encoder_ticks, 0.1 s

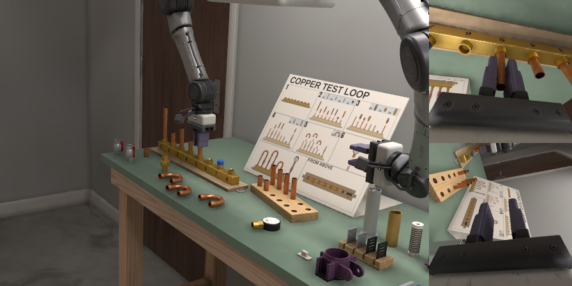R joints -30 53 -33 94 146 -67 -55, 104 -245 233, 0 100 -1, 0 1 100, 27. L joints 16 69 -101 102 12 -34 84, 102 418 99, 0 0 -100, 0 100 0, 14. Torso joints 722. Base. Camera -902 -1077 586, 56 79 -26, 82 -57 5
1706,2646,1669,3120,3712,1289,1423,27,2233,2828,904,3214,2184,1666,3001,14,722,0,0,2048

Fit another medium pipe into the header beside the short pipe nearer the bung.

1706,2646,1669,3120,3712,1289,1423,26,2233,2828,905,3213,2184,1666,3001,27,722,0,0,2048
